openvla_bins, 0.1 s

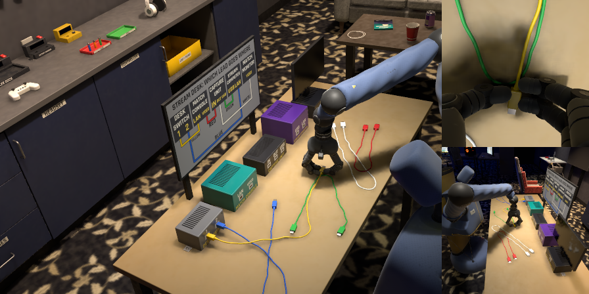R 388 99 1911, 9 79 61, -95 -12 30, 8, tips 0 -17 158, 15 13 159, -15 15 160. Base. Camera 2022, -13 -81 -57

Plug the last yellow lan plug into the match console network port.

125 123 122 128 127 127 0 128 128 128 128 128 128 128 128 128 128 128 128
